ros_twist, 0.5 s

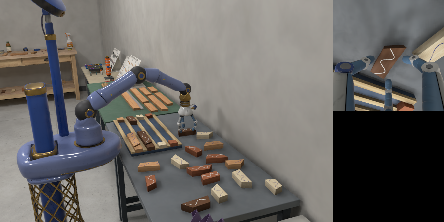R 658 123 47, 1 0 -100, -6 -100 0, 73, tips 0 -44 147, 38 22 147, -38 22 147. Base. Camera -66 -1655 807, 30 90 -32, 94 -33 -3

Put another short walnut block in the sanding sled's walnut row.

twist: {linear: {x: 0.001, y: -0.001, z: -0.028}, angular: {x: 0.00, y: 0.00, z: 0.00}}
gripper: {position: 0.072}
thumb: {thumb_x: 0.000, thumb_y: 0.000, thumb_z: 0.000}
index: {index_x: 0.000, index_y: 0.000, index_z: 0.000}
middle: {middle_x: 0.000, middle_y: 0.000, middle_z: 0.000}
cmd_vel: {linear: {x: 0.000, y: 0.000}, angular: {z: 0.000}}
